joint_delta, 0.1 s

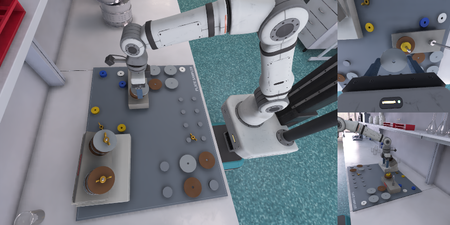R joints 9 29 84 0 68 -8, 636 -89 185, 0 0 -100, -1 -100 0, 75. Torso joints 472. Base. Camera 618 297 710, -15 -44 -89, -99 13 10

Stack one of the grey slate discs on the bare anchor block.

R533528467498503468489 B500500500
